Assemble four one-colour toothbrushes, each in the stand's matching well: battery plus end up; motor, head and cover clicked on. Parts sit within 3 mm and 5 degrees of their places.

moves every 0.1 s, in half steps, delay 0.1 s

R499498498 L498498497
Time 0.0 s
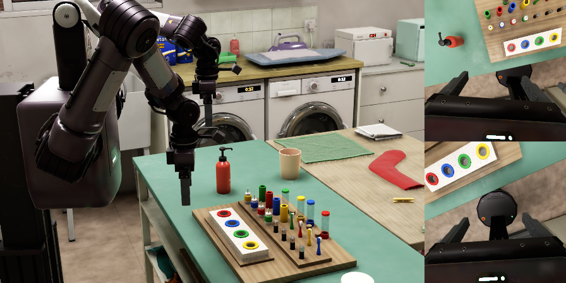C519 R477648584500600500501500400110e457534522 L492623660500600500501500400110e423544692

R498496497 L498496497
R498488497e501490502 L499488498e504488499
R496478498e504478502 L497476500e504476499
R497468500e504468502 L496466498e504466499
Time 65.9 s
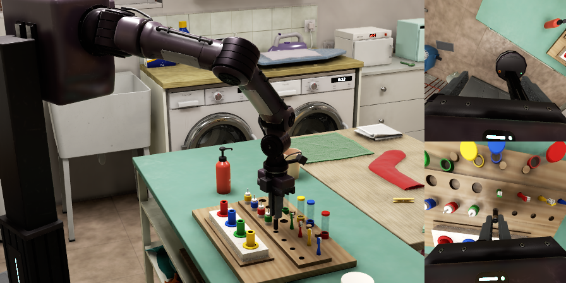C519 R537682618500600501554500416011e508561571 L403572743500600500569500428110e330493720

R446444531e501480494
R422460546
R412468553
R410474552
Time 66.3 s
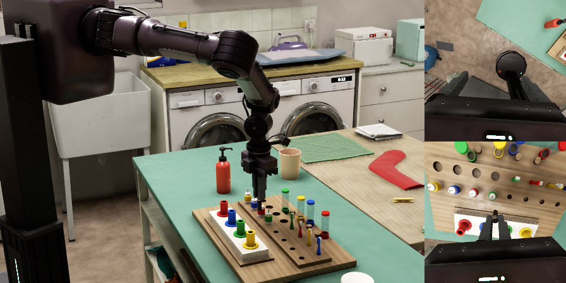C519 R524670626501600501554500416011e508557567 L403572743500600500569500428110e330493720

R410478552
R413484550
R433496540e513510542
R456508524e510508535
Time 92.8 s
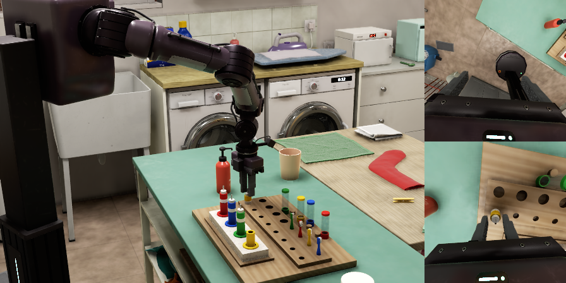C519 R520687668500600500554500416029e509572609 L403572743500600500569500428110e330493719

hold
R498498497500500500471
hold
hold
hold
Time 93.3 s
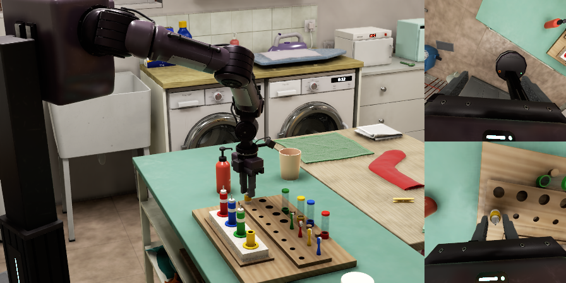C519 R520687668500600500554500416029e509572609 L402572743500600500569500428110e330493719

hold
hold
R499494498
R499474498
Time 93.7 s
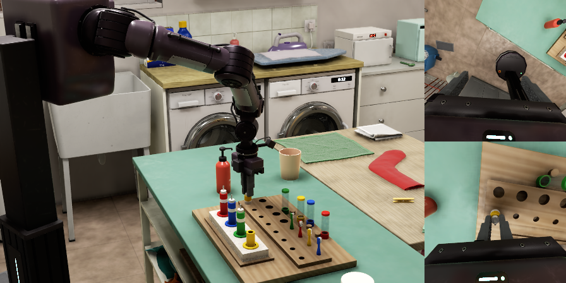C519 R520687668500600500554500416015e509572609 L403572743500600500569500428110e330493719

R499452496
R498428480e516458467
R497414458
R496424432
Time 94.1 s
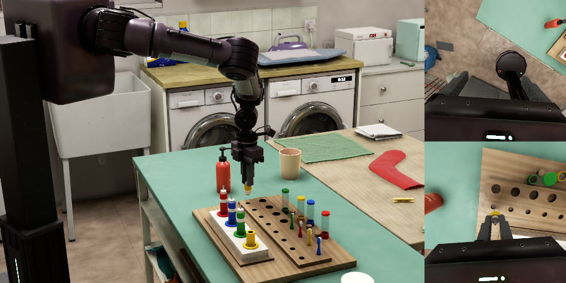C519 R520674665501600500554500416015e511566604 L403572743500600500569500428110e330493719

R493442411
R495456400
R496466397
R493474394
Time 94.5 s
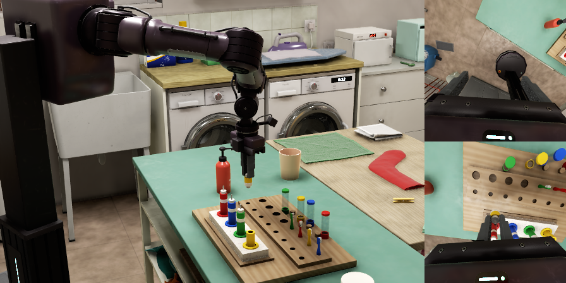C519 R520662645500600500554500416015e512558583 L403572743500600500569500428110e330493720

R493480394
R493486394
R492492393
R492498393
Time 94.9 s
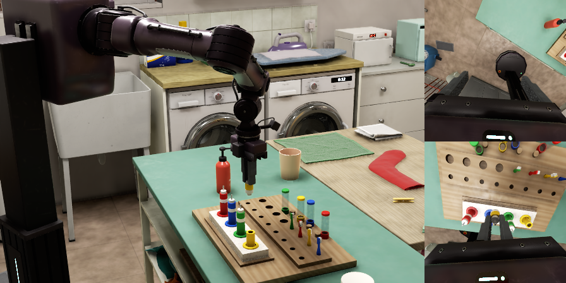C519 R519658622500600500554500416015e505553561 L403572743500600500569500428110e330493720

R493506394
R494516396
R495528403
R494536433
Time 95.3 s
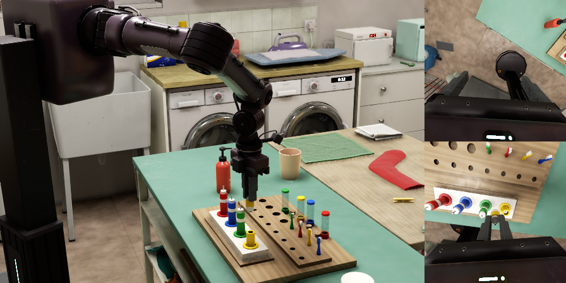C519 R518661598500600500554500416015e493549544 L403572743500600500569500428110e330493720

R496538464
R498522487
R498506497
hold
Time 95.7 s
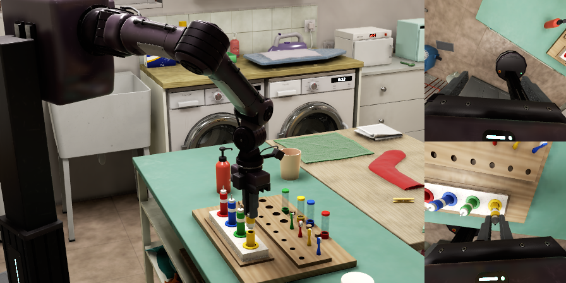C519 R518668591500600500554500416015e490548542 L403572743500600500569500428110e330493720

hold
hold
hold
R498504501
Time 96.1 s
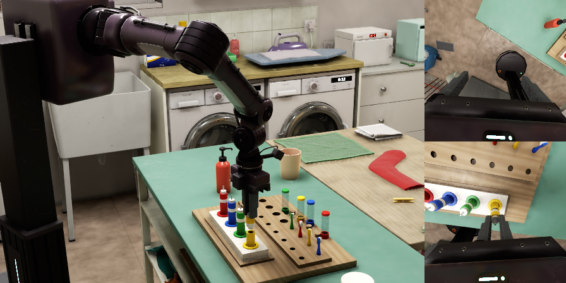C519 R517668591500600500554500416015e490548542 L403572743500600500569500428110e330493720

R498512504
R497514502
R497512500
R497510500
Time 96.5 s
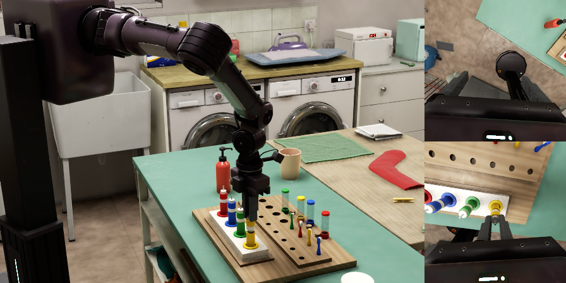C519 R517670591500600500554500416015e492549543 L403572743500600500569500428110e330493720

R496510498
R497514495
R498520494
R499528491
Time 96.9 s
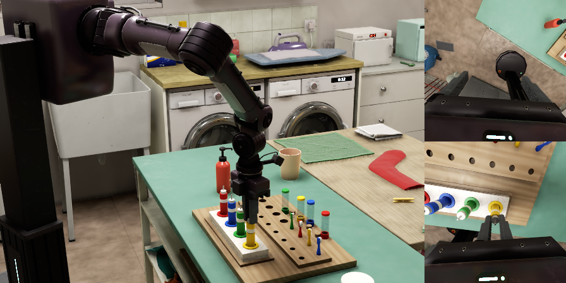C519 R517672591500600500554500416015e492550544 L402572743500600500569500428110e330493720

R497534490
R497534490
hold
hold
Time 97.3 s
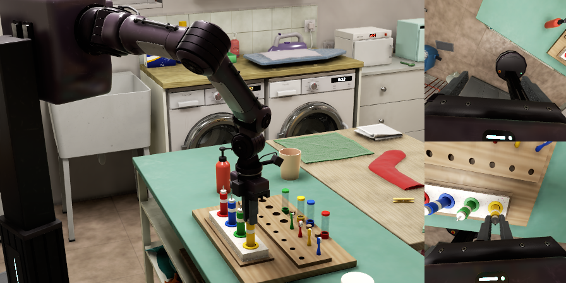C519 R517672591501600500554500416015e493550544 L401572744500600500569500428110e331492720

R497532490
R497530490
R497516490
R497502490498500501518
R497500490
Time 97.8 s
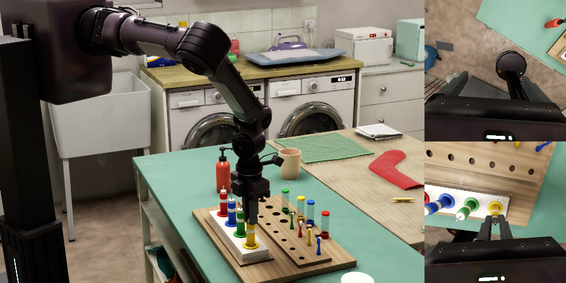C519 R518672591501600501554500416015e492550544 L402572743500600500569500428110e331493720

R497500492
hold
hold
hold
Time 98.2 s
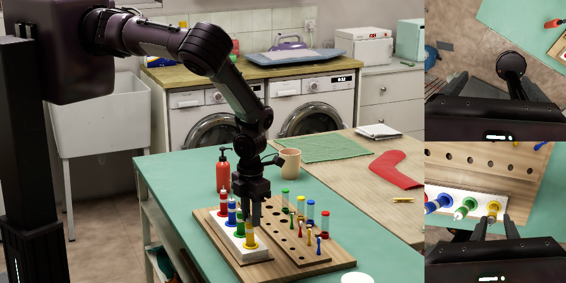C519 R518672590500600500554500416033e492549543 L403572743500600500569500428110e330493720

R498498501
R508486501500496500500
R523476505500492500492
R553484509500486500500
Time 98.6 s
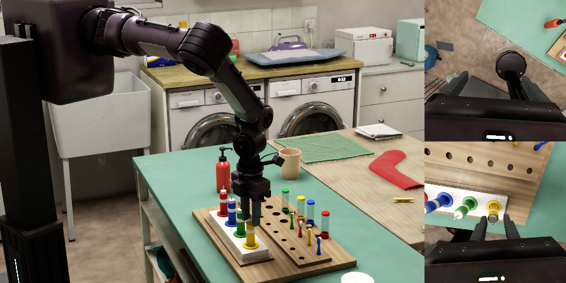C519 R518672590500600500555500416033e492549543 L403572743500600500569500428110e330493720

R582498515500480500500
R597508519500476500500
R600516519500474500500e552520566
R600522519499474498500
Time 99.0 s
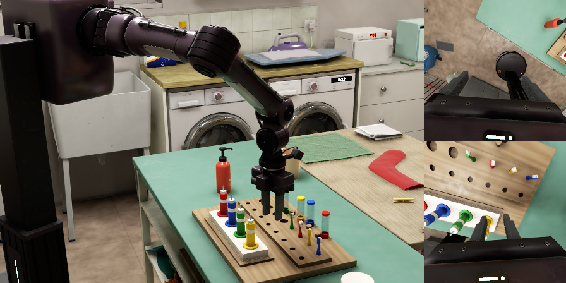C519 R535670593500600500567500425033e498552550 L403572743500600500569500428110e330493720

R596522517500476497500
R564528511499478498500
R539526506499480498500
R517514503
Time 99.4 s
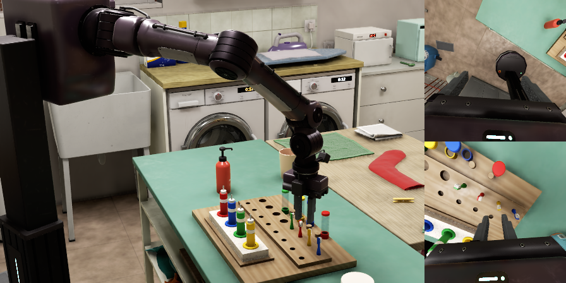C519 R555676597499600500580500439025e507557566 L403572743500600500569500428110e330493719

hold
hold
hold
R499500498
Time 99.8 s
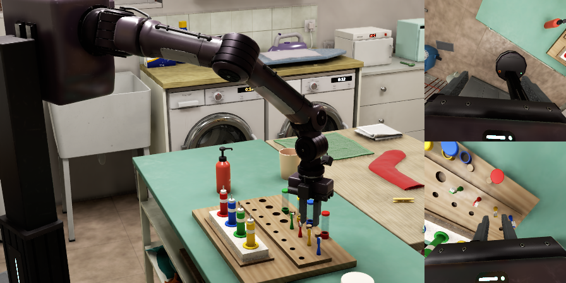C519 R558678597500600500582500443025e508559569 L403572743500600500569500428110e330493719

hold
R497506500
R496518498
R497534500
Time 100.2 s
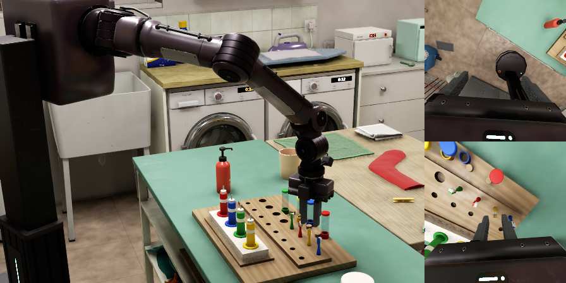C519 R558679597500600500582500443025e508559570 L403572743500600500569500428110e330493720

R497552500
R497550500
R498530501
R498512501
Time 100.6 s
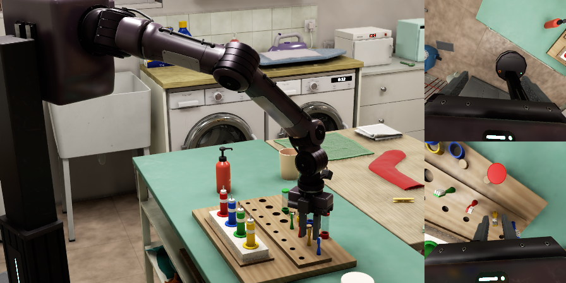C519 R558688597500600500582500443025e509566575 L403572743500600500569500428110e330493720

hold
hold
hold
R497498500500498500474
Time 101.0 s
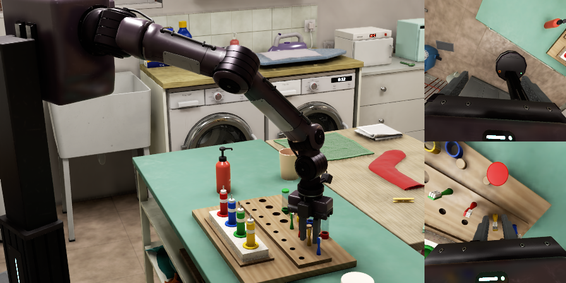C519 R558691597500600500582500443025e509567576 L403572743500600500569500428110e330493719

hold
hold
hold
hold
